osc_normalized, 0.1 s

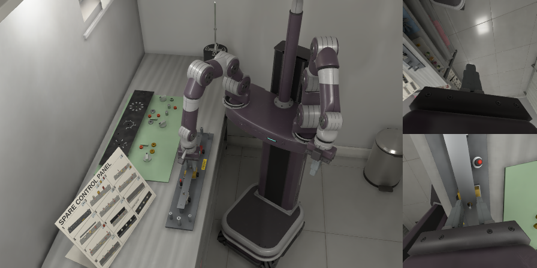R 393 -204 890, -1 0 -100, 49 -87 0, 32. L 289 331 1143, 21 0 -98, 0 100 0, 0. Base. Camera 1307 664 2309, -55 -47 -69, -63 78 -3

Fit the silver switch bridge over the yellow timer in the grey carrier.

[-0.002, 0.004, -0.013, 0.000, 0.000, 0.000, 0.54, 0.000, 0.000, 0.000, 0.000, 0.000, 0.000, 1.00, 0.000, 0.000, 0.000]
